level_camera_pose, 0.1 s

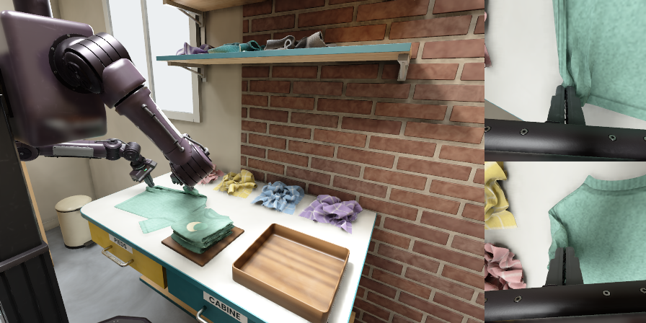R -224 463 1002, 18 91 37, -41 41 -81, 2. L -438 497 1103, 18 91 37, -41 41 -81, 2. Base. Camera 530, 0 32 95, 100 -1 0
R444616500518591537459541419002 L391624526518591537459541419002 B500500500

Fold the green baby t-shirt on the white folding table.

R444616501518591537459541419000 L391624526518591537459541419000
